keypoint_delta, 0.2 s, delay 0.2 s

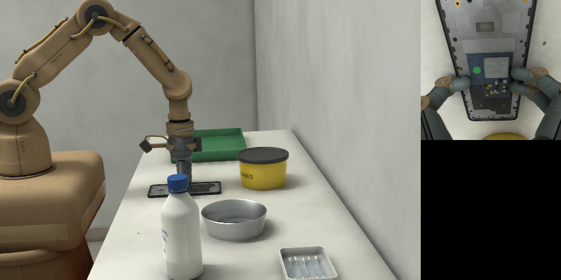R -78 376 1088, 0 100 0, -1 0 100, 41, tips 0 -28 108, 10 27 109, -10 27 109. Camera 379, -1 24 97, 100 5 0

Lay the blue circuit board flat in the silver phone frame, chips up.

R498479500504501495504501504t500499500i500501500m500501500
